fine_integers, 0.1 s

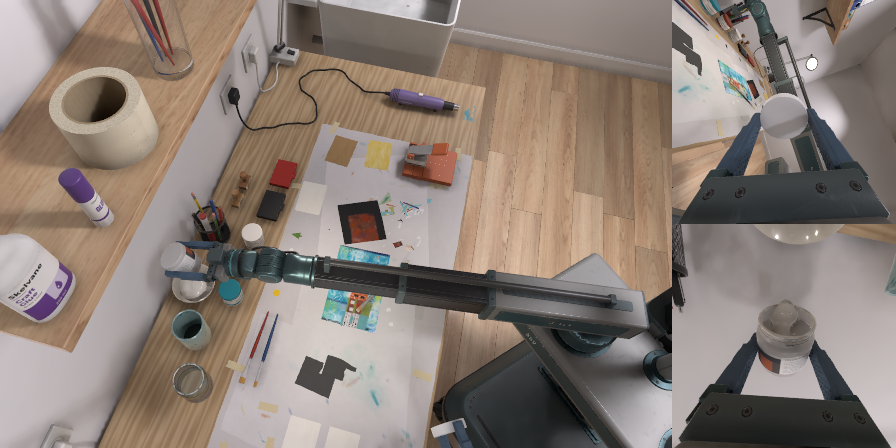R 815 -772 173, 77 -61 -17, 62 78 1, 66. L 486 -140 216, -26 -97 0, -25 7 97, 65. Camera 741 -158 1252, -25 -41 -88, -87 50 1
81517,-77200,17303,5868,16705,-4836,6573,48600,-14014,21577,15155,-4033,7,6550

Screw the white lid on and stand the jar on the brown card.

80497,-76091,14684,6224,17777,-4608,5617,48619,-14030,21578,15160,-4033,6,5557
